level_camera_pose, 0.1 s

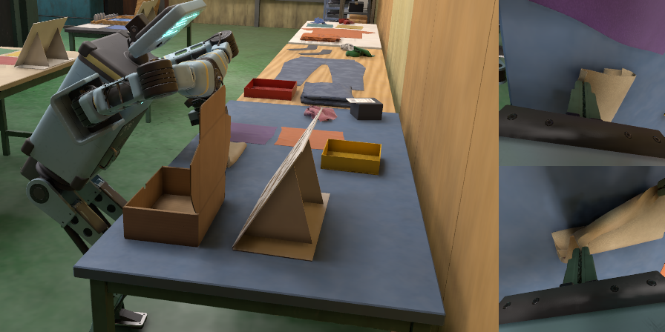R -83 583 1846, 18 98 6, 17 -9 98, 2. L -107 635 2015, 33 94 -5, 93 -33 -17, 2. Base. Camera 662, 1 34 94, 100 -3 0
R479646712518598506517491598002 L473659754533594495593467483002 B500500500

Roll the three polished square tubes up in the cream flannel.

R475647710520598507517489598004 L473659754533594495593467483003
